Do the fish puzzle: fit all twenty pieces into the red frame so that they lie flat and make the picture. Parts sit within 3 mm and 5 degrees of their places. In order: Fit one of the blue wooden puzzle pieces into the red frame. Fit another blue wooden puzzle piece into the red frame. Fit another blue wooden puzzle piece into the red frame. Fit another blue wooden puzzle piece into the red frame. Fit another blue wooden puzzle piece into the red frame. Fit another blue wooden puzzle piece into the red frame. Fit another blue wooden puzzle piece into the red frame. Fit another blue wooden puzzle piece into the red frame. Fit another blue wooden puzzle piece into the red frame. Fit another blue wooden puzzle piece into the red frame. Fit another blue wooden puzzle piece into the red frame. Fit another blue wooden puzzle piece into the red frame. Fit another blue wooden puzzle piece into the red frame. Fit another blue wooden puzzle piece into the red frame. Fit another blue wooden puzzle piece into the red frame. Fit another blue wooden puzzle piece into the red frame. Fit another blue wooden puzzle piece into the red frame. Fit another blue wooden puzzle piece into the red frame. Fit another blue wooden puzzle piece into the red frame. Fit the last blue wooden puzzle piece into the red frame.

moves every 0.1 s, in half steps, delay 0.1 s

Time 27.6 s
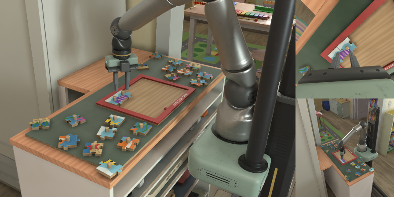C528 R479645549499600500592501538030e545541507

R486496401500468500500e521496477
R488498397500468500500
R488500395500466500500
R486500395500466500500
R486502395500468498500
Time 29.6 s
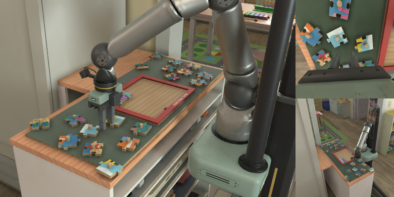C528 R471649492500600500551500586030e548543491

R454496509500470500500
R441498512500462500500
R449502511500468500500
R468504508500482500500
R484504503500492502500
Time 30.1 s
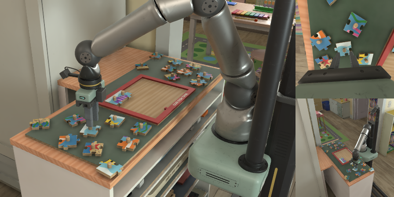C528 R459649495501600500527500596030e538548491

R494504500
hold
hold
hold
R500512500
R500522500
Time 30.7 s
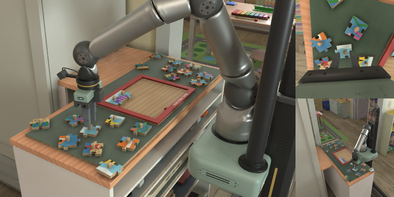C528 R458649495500600500526500597030e538548491

R500522500
R500514500
hold
R500502500
R500500500500500500470
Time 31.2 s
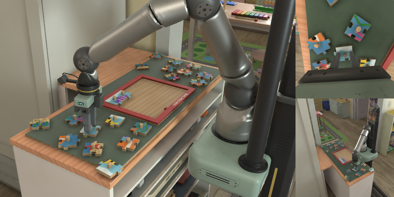C528 R458653495500600500526500597030e536549490

hold
hold
hold
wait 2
R500484500
R502466504
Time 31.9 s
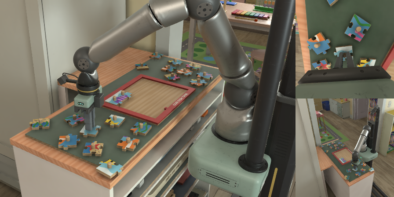C528 R458653495500600500526500597011e536549490

R507454518500502500500
R514454535500506500500
R524466559500508500500
R531480580500510498500e524480531
R536490594500512498500e522482531
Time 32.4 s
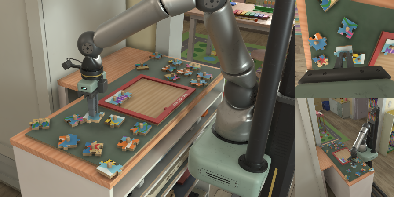C528 R462643505499600500530500595011e544543498

R540498600500512500500e522484535
R542500604500512500500
R540500604500512500500
R540500604502512500500
R542500606502512500500
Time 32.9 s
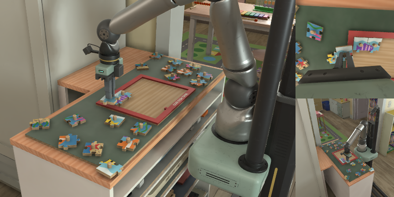C528 R472642530499600499540501592011e548540506

R540500604500514500500
R540500602500514500500
R535504590502512500500e491502517
R530512574502510500500
R521518553500506498500
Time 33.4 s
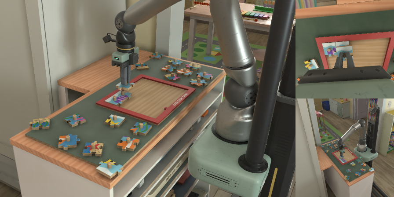C528 R484642558499600500551501586011e549539514

R512520533500504500500
R505520516
R502518506502502500500
R500514502
R500508500
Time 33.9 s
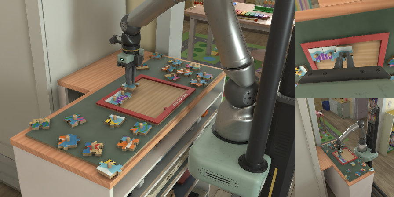C528 R487647567500600500555500584011e545540516

hold
hold
R500504500
R500506500498500500500
R500512500
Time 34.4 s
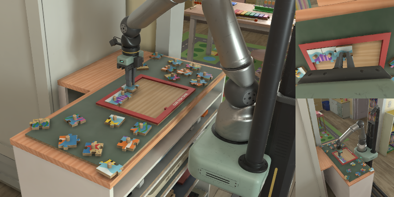C528 R487649567500600500555500584011e544541516

R500516500
R500514498
R500508500
R500504500
hold
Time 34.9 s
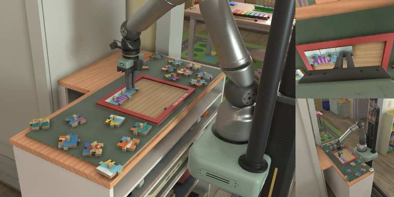C528 R487652566500600500555500584011e542542516

hold
hold
R500500500500500500519
hold
hold
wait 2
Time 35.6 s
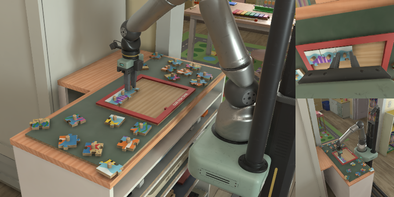C528 R487652566500600500555500584030e542542516

hold
R500484498
R499468490
R498464470500498500500
R497470450500496500500
R496480426500496500500
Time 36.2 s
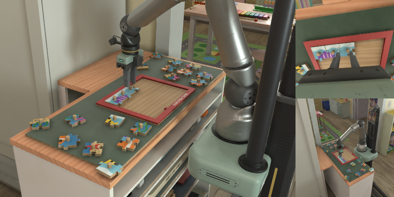C528 R486645560499600500553500585030e549539515

R494490406500494500500
R492496392500492500500
R491498386500494498500
R491500384500494498500e519496477
R493502386500494500500e515498475
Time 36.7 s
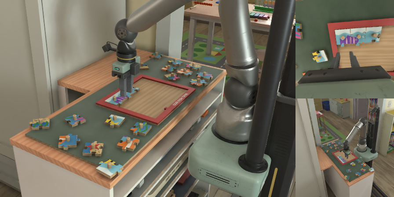C528 R484644534500600500549500587030e557537512

R493500386498494500500e511500477
R491500386498494500500e505502476
R491500386500494500500e500504472
R493500386500494500500e498506466
R493500386498494500500
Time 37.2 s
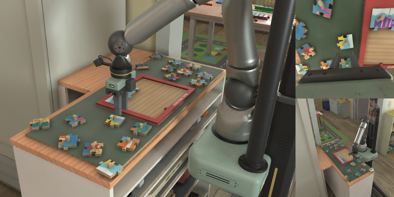C528 R482644502500600501544499590030e559537504

R493500386498492500500
R491500386500492500500
R491500386500494500500
R491502386498494500500
R491502388498494500500
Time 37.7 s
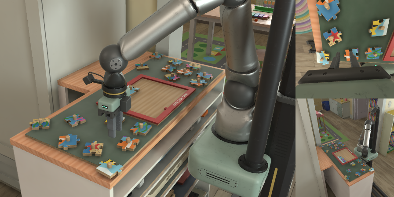C528 R480644470500600501538499593030e556540493

R494506402500496500500e489524447
R495512420500496500500e491522452
R497518444e490518467
R496520468498498500500e491512479
R499516486
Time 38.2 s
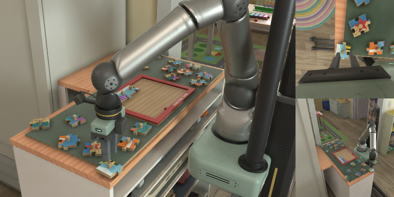C528 R478647448500600500535499594030e552546480

R500512496
hold
hold
hold
R500512500
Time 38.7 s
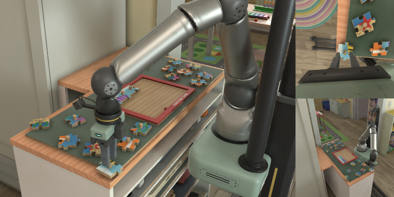C528 R478649447500600500534500594030e551547478

R500524500
R500522500
R500514500
hold
R500502500
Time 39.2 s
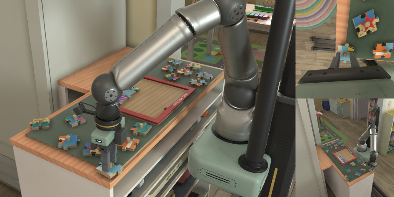C528 R478653447500600500534500594030e550549477

R500500500500500500470
hold
hold
hold
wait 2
R500482502
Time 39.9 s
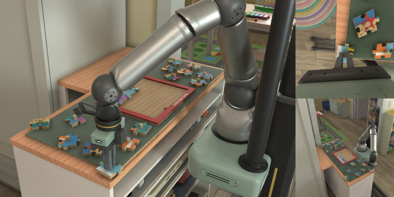C528 R478654447500600500534500594011e550549477

R500466506500502500500
R501456520500508500500
R504456538500514500500
R508464566500522500500
R511478587500528500500
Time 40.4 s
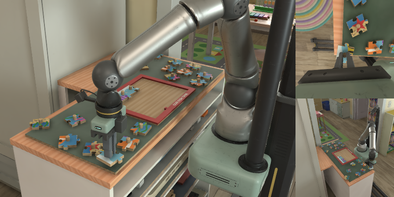C528 R478645452500600500539500592011e553545482

R510490604500532500500
R513498611502536500500
R513502613502536500500
R513500615500536500500e518486541
R513500615500536498500
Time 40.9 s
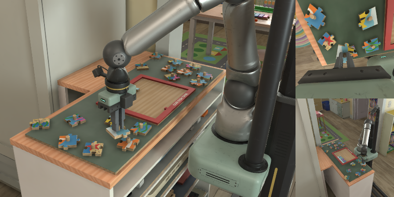C528 R482642480500600500566500575011e559538496

R515500613502536498500
R513500613502536500500
R513500613500536500500
R513500615500536500500
R513500615502536500500
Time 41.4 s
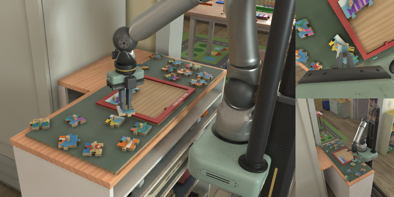C528 R486642515500600499590500544011e563535509

R513500613502536500500
R513500613500536500500
R513498613500534500500e476506501
R513498615502534500500
R511500616502536500500
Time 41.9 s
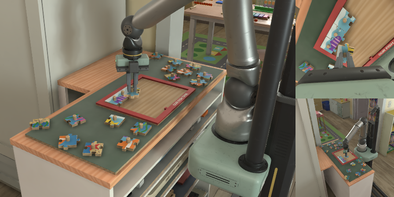C528 R490642547500600499599500512011e557536511

R511502614502536500500
R512506599500532500500
R511512583500528500500
R508518560502522500500
R502522536502516500500
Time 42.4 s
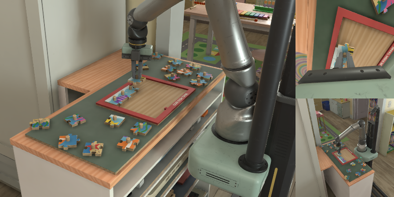C528 R493643573500600499599500483011e545540514

R501520518
R500518506500504500500
R500512502
R500508500
hold
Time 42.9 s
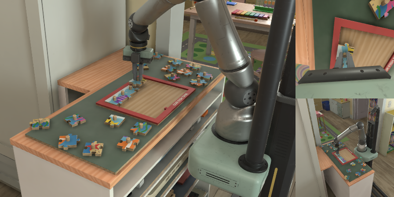C528 R494648578500600500597500475011e539543515

hold
hold
R500502500
R500506500500500502500
R500512500
R500514500
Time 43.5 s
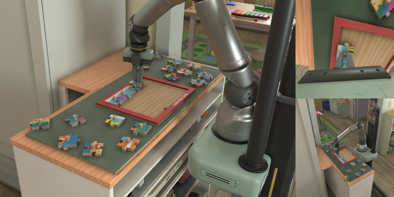C528 R494650578499600500597501475011e539543515

R500514500
R500510500
hold
hold
hold
R500500500500500500519
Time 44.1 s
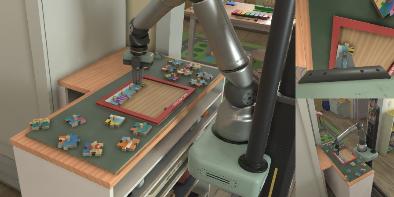C528 R494652578499600500597501475011e537544516

hold
hold
hold
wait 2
R500484496
R497468490
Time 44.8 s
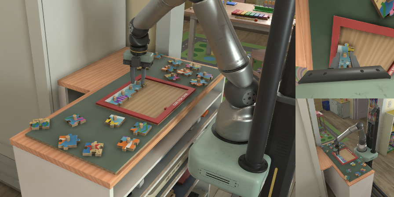C528 R494652578499600500597501475030e538543516

R492464472e527488480
R487470451
R481480425
R478490407
R473496391
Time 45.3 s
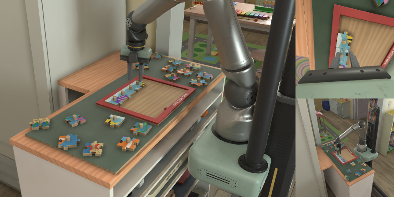C528 R491644567499600500597501475030e546540511

R471498388
R471500388e518498463
R471500388
R471500388
R471502390
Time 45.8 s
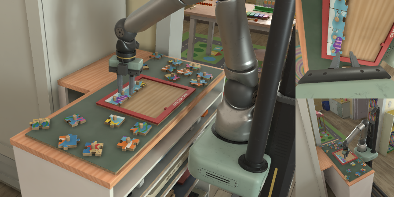C528 R482644533499600500597501475030e553539499

R476508401
R481512419
R487516447
R492520468
R495518486
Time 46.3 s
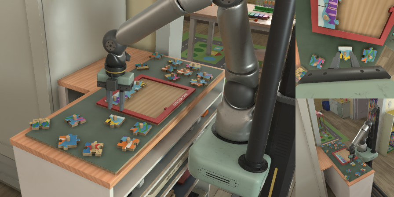C528 R477646512499600500597501475030e552541492

R498512496
hold
hold
hold
R500512500
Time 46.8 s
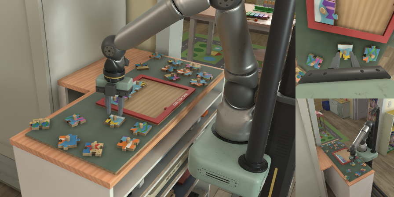C528 R476649510499600500597501475030e551542491

R500524500500500498500
R500522500
R500514500
hold
hold
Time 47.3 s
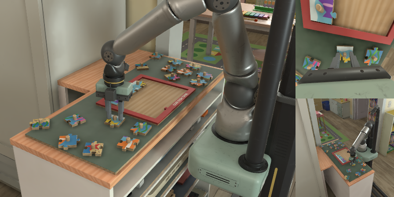C528 R476654510500600500597500475030e548544489

R500500500500500500470
hold
hold
hold
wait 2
R500482502500498500500
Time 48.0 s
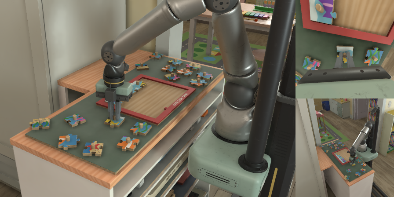C528 R476654510500600500597500475011e548544489

R500466506500496500500e520490507
R505456520500490500500
R512456537500478500500
R520466565500466500500
R527480587500456500500
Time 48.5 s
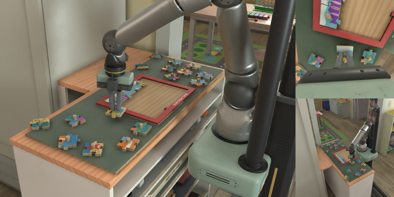C528 R478645515500600500599500484011e553541494

R530490602500450500500
R533496610502448500500
R535500614502446500500
R535500614500444500500
R533500614500442498500
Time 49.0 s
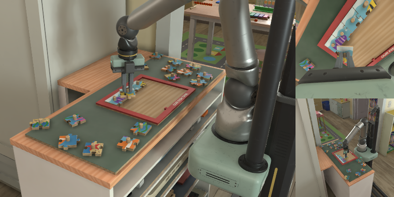C528 R486642543500600500595500531011e557537509

R533500614502444498500e477506525
R535500614502444500500e473508526
R535502610502444500500
R530506600500448500500
R523512585500454500500
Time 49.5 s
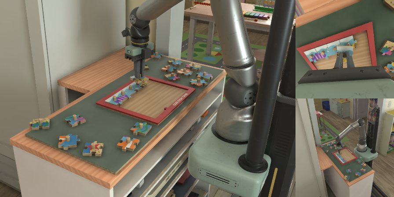C528 R497642577500600500562500579011e549539521

R516518559502464500500
R510520535502476500500
R507520518500486500500
R502518508500494500500
R500512502
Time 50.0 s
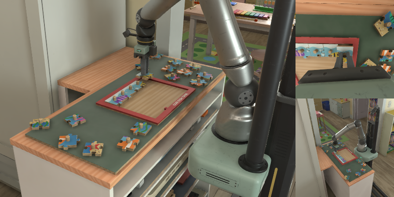C528 R501647589500600500541500591011e544541525

R500508500
hold
hold
hold
R500502498
R500506498
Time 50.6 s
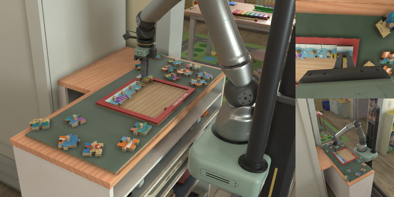C528 R501649590500600500540500592011e543542526

R500512500
R500516500
R500514500
R500508500
R500504500
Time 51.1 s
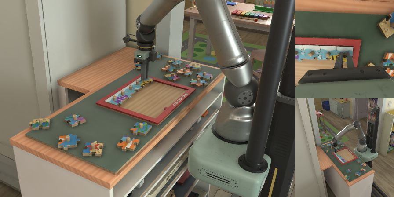C528 R501652589500600500540500592011e541542526

hold
hold
R500500500500500500519
hold
hold
hold
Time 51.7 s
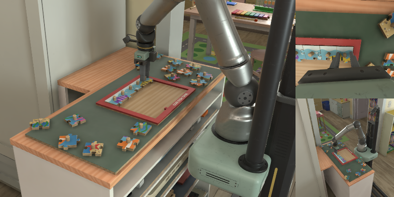C528 R501652589500600500540500592030e541542526

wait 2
R500484504500502500500
R501468510500506500500
R506464528502514502500
R509470546502526500500
R512480569502540500500e467518516
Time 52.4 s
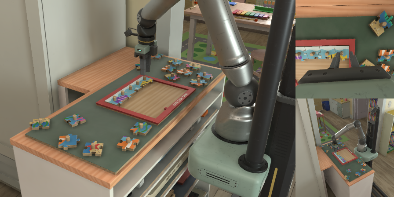C528 R502645595500600501550499586030e542542527

R515490589502548500500
R518496601502552500500
R520498605504554502500
R518500607504554502500
R518500607504554502500
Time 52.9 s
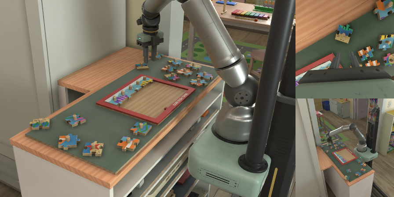C528 R507644623500600503586498551030e529552540

R518502607504554502500e458554567
R520500605504554502500
R518502605502552502500
R518502605504550504500
R515508591504544504500
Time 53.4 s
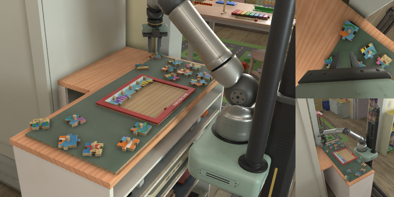C528 R512644653501600506600499502030e522567561

R514512573502534502500
R509516552502520502500
R504520532502512502500
R501516514
R500512504
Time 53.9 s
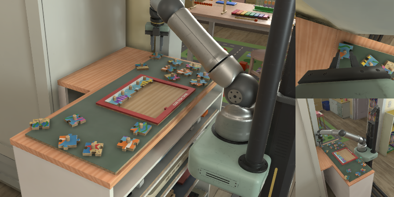C528 R515648665501600506599500483030e523576572

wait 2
R500500500
hold
R500502500
R500512500
R500522500e490512499
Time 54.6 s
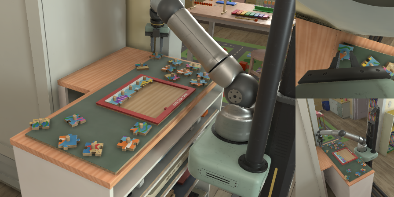C528 R515649665501600507599500483030e523576572

R500522500
R500514500
R500506500
hold
R500500500500500500470
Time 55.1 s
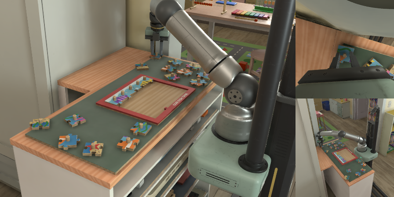C528 R515653665501600507599500483030e521578573

R500500500
hold
hold
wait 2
R500484498
R498466494500496500500
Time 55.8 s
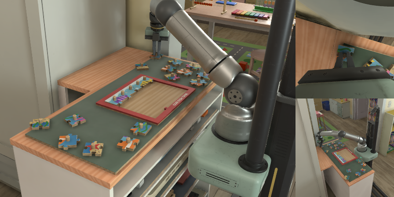C528 R515653665501600507599500483011e521578573

R495454480500484500500
R492454462500472500500
R486466437500456500500
R479480415500440500500
R476490399500430500500e515436419
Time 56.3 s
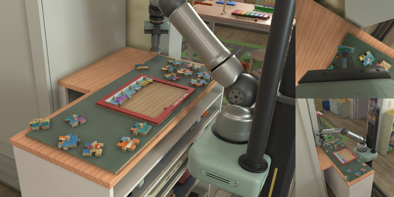C528 R512643654499600507599501511011e523568564

R475496391500426498500
R473500387500426498500
R473500387498426500500
R475500387498424500500
R475498385500424498500
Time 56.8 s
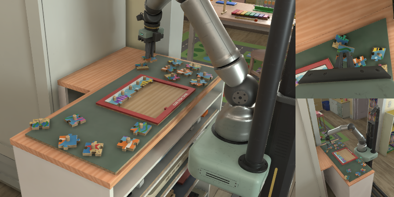C528 R505642624494600505567500574011e532551542

R473498385500424500500
R473500387500424500500e552468457
R475500387500426500500
R475500385498426498500
R475500387498426498500
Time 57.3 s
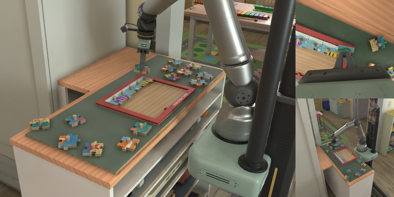C528 R496642588493600500493499600011e550539527

R475500387498424500500
R475498387498424500500
R475500387500426500500
R475500387500426500500
R477500389498426500500
